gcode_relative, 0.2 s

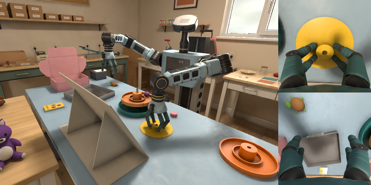R 482 -310 171, 0 0 -100, 0 100 0, 112, tips 19 -66 131, 19 66 131, -19 66 131, -19 -66 131. L 575 220 19, -1 0 -100, -2 100 0, 39, tips 18 28 131, 19 -28 131, -19 -28 131, -19 27 131. Base. Camera 1081 628 438, -64 -67 -37, -73 68 2

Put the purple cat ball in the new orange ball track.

T2 G91 G1 X-1.3 Y-1.3 Z29.3 A-0.2 B-0.4 C-0.5 S30.6
T2 M100 (thumb) -0.1 -4.6 0.0
T2 M100 (index) 0.0 4.9 0.0
T2 M100 (middle) 0.0 3.8 0.0
T2 M100 (ring) 0.0 -4.5 0.1
